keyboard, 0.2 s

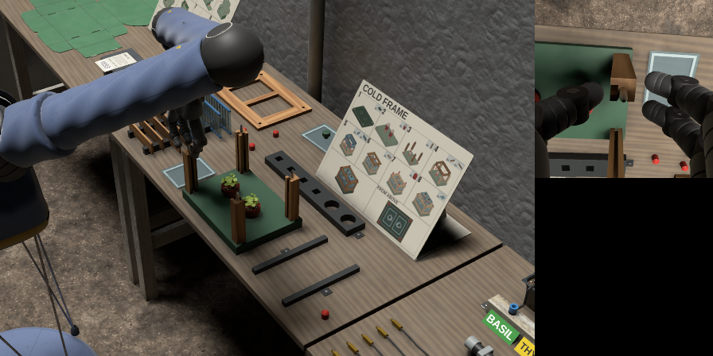R -211 1277 1800, -2 100 3, -56 -3 83, 38, tips 0 -31 176, 15 29 178, -15 30 178. Base. Camera 2237, 0 61 79, 100 1 0

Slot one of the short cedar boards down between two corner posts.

> a2 r47 w4 q5 l1 x5 thumb 0 4 0 index 0 -4 0 middle 0 -5 0
